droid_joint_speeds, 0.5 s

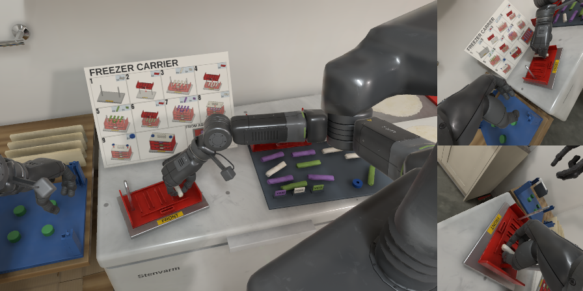R joints 67 23 -82 82 78 -47 -34, 513 13 41, 21 -2 -98, 11 99 0, 4, tips 16 33 124, 16 59 125, 7 45 63, -10 42 56, -22 42 51. L joints 99 62 -102 93 107 -51 -21, 514 282 193, 0 0 -100, -68 73 -1, 31, tips 15 -24 124, 23 -70 125, 6 -70 125, -10 -40 66, -21 -39 60. Torso joints 355. Base. Camera -43 246 782, 61 -39 -69, -54 -84 0

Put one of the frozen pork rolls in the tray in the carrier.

[-0.01, 0.01, 0.00, 0.01, 0.00, 0.00, 0.00, 1.00, 0.000, 0.000, 0.000, 0.000, 0.000, 0.000, 0.000, 0.000, 0.000, 0.000, 0.000, 0.000, 0.000, 0.000, 0.000, 0.00, 0.00, 0.00, 0.00, 0.00, 0.00, 0.00, 0.67, 0.000, 0.000, 0.000, 0.000, 0.000, 0.000, 0.000, 0.000, 0.000, 0.000, 0.000, 0.000, 0.000, 0.000, 0.000, 0.000, 0.000, 0.000, 0.000]
